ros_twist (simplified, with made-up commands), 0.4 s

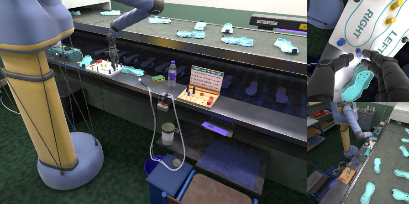R 513 -256 817, 8 2 -100, 96 26 9, 20, tips 0 -22 176, 15 21 178, -15 20 178. Base. Camera -1011 -1080 1562, 80 24 -55, 30 -96 1

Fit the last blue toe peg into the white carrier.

twist: {linear: {x: -0.093, y: -0.119, z: 0.089}, angular: {x: 0.01, y: 0.00, z: 0.26}}
gripper: {position: 0.021}
thumb: {thumb_x: 0.000, thumb_y: 0.000, thumb_z: 0.000}
index: {index_x: 0.000, index_y: 0.000, index_z: 0.000}
middle: {middle_x: 0.000, middle_y: 0.003, middle_z: 0.001}
cmd_vel: {linear: {x: 0.000, y: 0.000}, angular: {z: 0.000}}
